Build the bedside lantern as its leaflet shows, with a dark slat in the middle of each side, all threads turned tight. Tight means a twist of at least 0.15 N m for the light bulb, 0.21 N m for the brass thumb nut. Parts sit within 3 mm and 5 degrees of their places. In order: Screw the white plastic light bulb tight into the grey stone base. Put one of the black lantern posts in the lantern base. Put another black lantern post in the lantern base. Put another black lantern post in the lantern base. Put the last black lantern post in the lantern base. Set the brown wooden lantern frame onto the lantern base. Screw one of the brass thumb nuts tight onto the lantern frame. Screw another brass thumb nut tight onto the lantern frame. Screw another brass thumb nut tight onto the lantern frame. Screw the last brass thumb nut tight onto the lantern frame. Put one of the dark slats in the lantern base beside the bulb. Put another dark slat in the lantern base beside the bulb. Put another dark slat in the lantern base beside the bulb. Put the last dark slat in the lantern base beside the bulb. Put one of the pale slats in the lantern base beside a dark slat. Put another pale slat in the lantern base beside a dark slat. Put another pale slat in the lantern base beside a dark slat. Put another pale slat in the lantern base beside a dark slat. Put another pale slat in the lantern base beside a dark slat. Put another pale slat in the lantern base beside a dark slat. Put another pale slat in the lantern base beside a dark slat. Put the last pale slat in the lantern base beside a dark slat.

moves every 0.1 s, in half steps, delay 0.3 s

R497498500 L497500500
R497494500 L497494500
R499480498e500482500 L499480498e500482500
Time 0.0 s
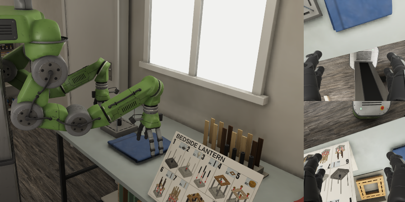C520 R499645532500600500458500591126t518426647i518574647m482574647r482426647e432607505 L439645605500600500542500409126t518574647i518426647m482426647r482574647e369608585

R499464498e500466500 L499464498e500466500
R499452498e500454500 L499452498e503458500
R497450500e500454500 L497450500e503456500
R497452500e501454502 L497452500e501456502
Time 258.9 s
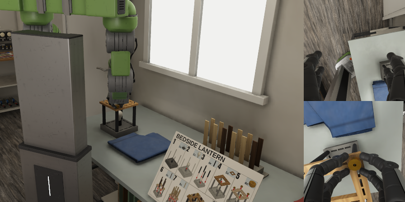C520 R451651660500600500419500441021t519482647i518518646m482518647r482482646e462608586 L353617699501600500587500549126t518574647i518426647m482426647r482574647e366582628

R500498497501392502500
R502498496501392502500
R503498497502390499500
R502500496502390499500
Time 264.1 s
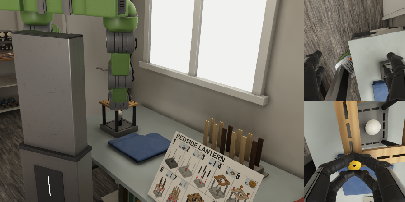C520 R451651660500600500581500559000t519497645i518504645m482503645r482496645e462617589 L353617699501600500587500549126t518574647i518426647m482426647r482574647e366582628

hold
R500496497500496500500t499501499i500496498m500496498r500504498
Rt499492500i500506500m500506500r500494500
R500498497500502500500t499486501i500513501m500513501r500487501
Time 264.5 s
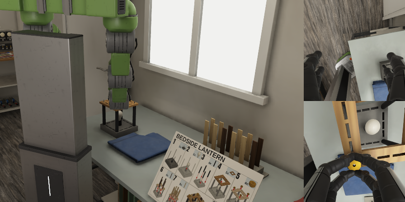C520 R451651660500600500581500558000t519497645i518504645m482503645r482496645e462617589 L353617699501600500587500549126t518574647i518426647m482426647r482574647e366582628

R500498497501506502500t499486501i500514501m500515501r500486501
R502496499501500502500t500490502i500513502m500514502r500487502
R503498497500488500500t500497501i500505501m500506501r500494501
R503498497499450498500m500501500r500499500
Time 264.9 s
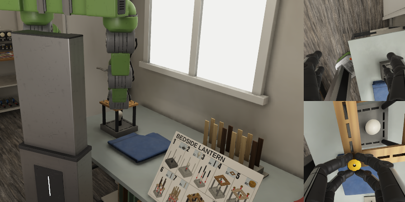C520 R451651660500600500581500558008t518487646i518511645m482511645r482489646e462617589 L353617699501600500587500549126t518574647i518426647m482426647r482574647e366582628

R502498496500412500500i500499500
R502498496500396500500
R502500496500392500500m500499500
R500498497500392500500
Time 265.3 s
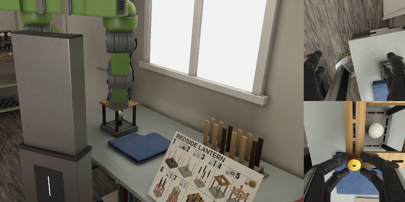C520 R451651660500600500556500583022t518482647i518519647m482519646r482481647e462616589 L353617699501600500587500549126t518574647i518426647m482426647r482574647e366582628

R500498497500392500500
R502500499500390500500
R502498499500392500500
R502498496500392500500
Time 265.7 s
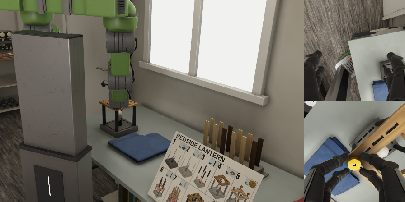C520 R451651660500600500488500599021t518482647i518519647m482518646r482481646e462615588 L353617699501600500587500549126t518574647i518426647m482426647r482574647e366582628

R502498496500392500500
R500498497501392502500
R502500499500392500500
R502500499500392500500
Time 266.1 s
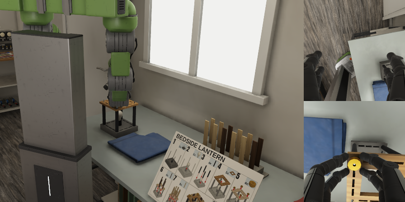C520 R451651660500600500419500559021t518482647i518519647m482518646r482481646e462613588 L353617699501600500587500549126t518574647i518426647m482426647r482574647e366582628

R500498497500392500500
R502498496500392500500
R502498496500392500500
R500498497500392500500
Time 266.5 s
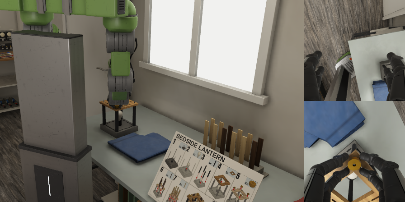C520 R451651660500600500402500482021t518482647i518518647m482518646r482481646e462610587 L353617699501600500587500549126t518574647i518426647m482426647r482574647e366582628

R502498499501392502500
R502500499501392502500
R503500497502392499500
R502498496502392499500
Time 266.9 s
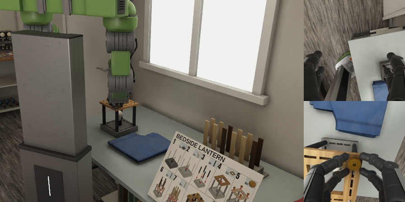C520 R451651660500600500455500411021t518482647i518518647m482518646r482481646e462607586 L353617699501600500587500549126t518574647i518426647m482426647r482574647e366582628

R500498497500392500500
R500498497500392500500
R502498496500392500500
R500498497500392500500
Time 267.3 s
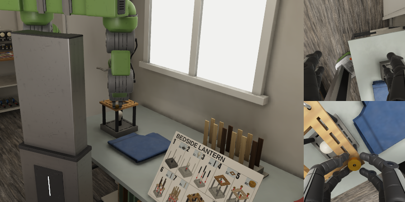C520 R451651660500600500524500403021t518482647i518518647m482518646r482481646e462604585 L353617699501600500587500549126t518574647i518426647m482426647r482574647e366582628

R502500499501392502500t500504499i500497500m500498500r500502500
R502498499501392502500t500506499i500495500m500495500r500505500
R502498496500400500500t500506500i500495500
R502498496500436500500t500505500i500495500m500495500r500505500
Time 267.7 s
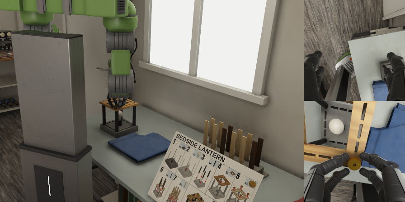C520 R451651660500600500587500451021t518482647i518518647m482518646r482481646e462601585 L353617699501600500587500549126t518574647i518426647m482426647r482574647e366582628

R502498499500474500500t500504500i500495500m500495500r500505500
R502500499500492500500t500505500i500495500m500495500r500505500
R500500497500496500500t501500500i500495500m500495500r500505500
R502498496500496500500t500499500i500495500m500500499r500505500
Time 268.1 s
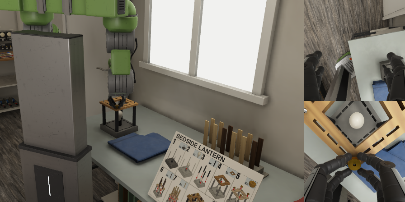C520 R451651660500600500600500509007t518489647i518512647m482512647r482487646e462598584 L353617699501600500587500549126t518574647i518426647m482426647r482574647e366582628

R502498496501496502500i500495500r500505500
R500498497501496502500t500503500i500497499m500496499r500503499
R500500497500502500500t500507498i500492496m500491497r500507496
R500500497500540500500t500510496i500488493m500486495r500511494
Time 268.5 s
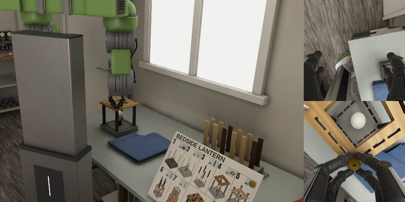C520 R451651660500600500599500513003t519489647i518508648m482511646r482491647e462598584 L353617699501600500587500549126t518574647i518426647m482426647r482574647e366582628

R502498499500580500500i500487493m500487494r500512494
R502498499500600500500t500508496i500487494m500488495r500512495
R500498497502604499500r500511495
R502496499502602499500
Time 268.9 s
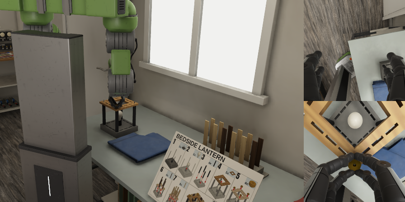C520 R451651660500600500600500493000t519494646i518506646m482506645r482494645e462599584 L353617699501600500587500549126t518574647i518426647m482426647r482574647e366582628

R502496499500602500500
R502496499500602500500
R502496499500602500500
R502496499500604500500
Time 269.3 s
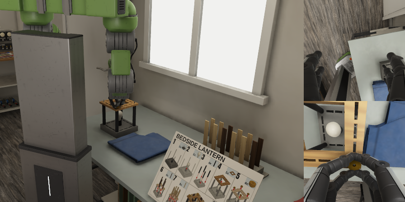C520 R451651660500600500559500419000t519496645i518503645m482504645r482497645e462603585 L353617699501600500587500549126t518574647i518426647m482426647r482574647e366582628

R502496499500604500500
R502496499502602499500
R500496497502602499500
R502496499500602500500
